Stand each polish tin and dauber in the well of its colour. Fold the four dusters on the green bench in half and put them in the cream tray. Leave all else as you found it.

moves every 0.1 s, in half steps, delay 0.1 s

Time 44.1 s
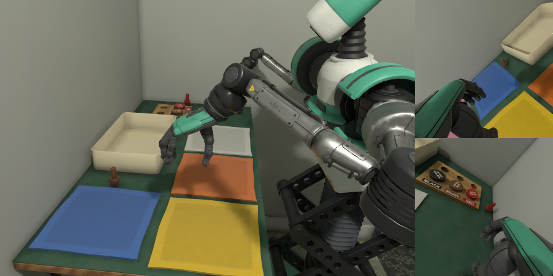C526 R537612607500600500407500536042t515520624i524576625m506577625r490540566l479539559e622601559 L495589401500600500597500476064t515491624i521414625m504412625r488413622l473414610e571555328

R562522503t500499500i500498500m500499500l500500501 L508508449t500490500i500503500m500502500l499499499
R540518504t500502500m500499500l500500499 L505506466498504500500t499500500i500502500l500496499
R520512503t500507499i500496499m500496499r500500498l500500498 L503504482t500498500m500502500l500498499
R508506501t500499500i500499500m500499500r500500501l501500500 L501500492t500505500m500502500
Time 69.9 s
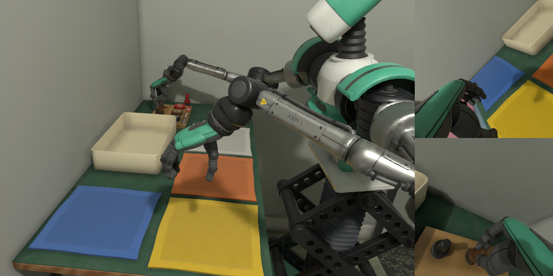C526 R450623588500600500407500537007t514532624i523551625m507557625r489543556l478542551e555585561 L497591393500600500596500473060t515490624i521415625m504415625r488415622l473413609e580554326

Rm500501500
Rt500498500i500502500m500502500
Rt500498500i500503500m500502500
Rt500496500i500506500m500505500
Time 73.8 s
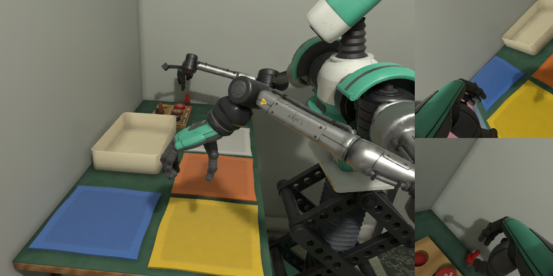C526 R476608615496592539486461591033t515523624i524571626m507570625r490540566l478539559e566587567 L497591393500600500596500473060t515490624i521415625m504415625r488415622l473413609e580554326

R520526543510530503500e480504485
R514534541508522501500
R507530531504514499500
R503520519502508500500
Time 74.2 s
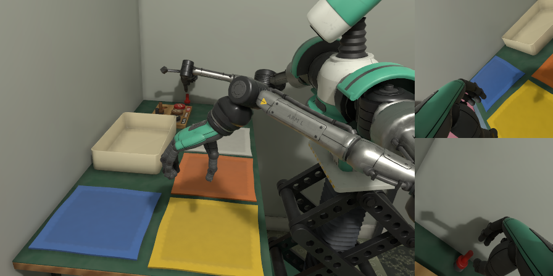C526 R480613624502590544504455589032t515523624i524571626m507570625r490540566l478539559e562588565 L497591393500600500596500473060t515490624i521415625m504415625r488415622l473413609e580554326

R503508509502504500500
hold
hold
R500500500
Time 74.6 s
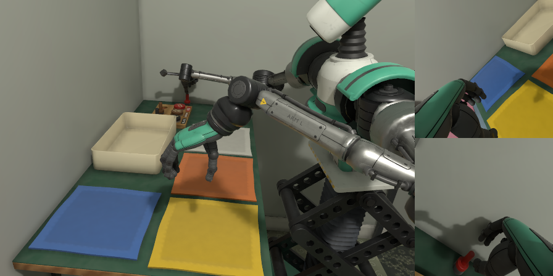C526 R480615626503589545506455589032t515523624i524571626m507570625r490540566l478539559e561588564 L497591393500600500596500473060t515490624i521415625m504415625r488415622l473413609e580554326

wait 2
R500502500
R500504502502500500500
R498506502i500499500
R498508502504500499500
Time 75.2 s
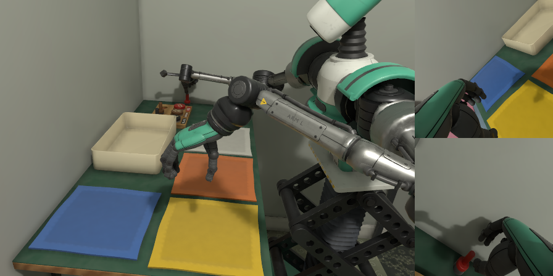C526 R480616626503589546506454589032t515523624i524571626m507570625r490540566l478539559e561588564 L497591393500600500596500473060t515490624i521415625m504415625r488415622l473413609e580554326

R498508502504500499500
R500510502506500499500
R500510502
R500512502504500501500
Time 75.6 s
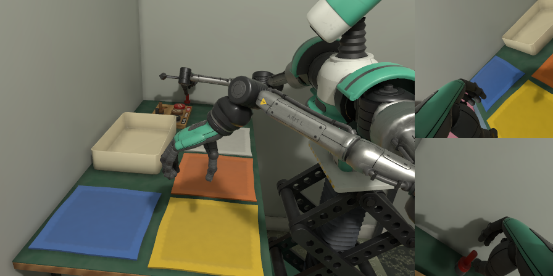C526 R480618626504587549506451587032t515523624i524570626m507570625r490540566l478539559e560589563 L497591393500600500596500473060t515490624i521415625m504415625r488415622l473413609e580554326

R498510502506500501500
R498510502
R500510502504500499500
R500510502
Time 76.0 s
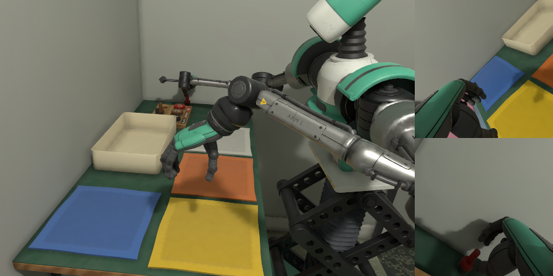C526 R479621627504586552506448585032t515523624i524570626m507570625r490540566l478539559e560590562 L497591393500600500596500473060t515490624i521415625m504415625r488415622l473413609e580554326

R500510502
R500510502
R499510504
R499510504
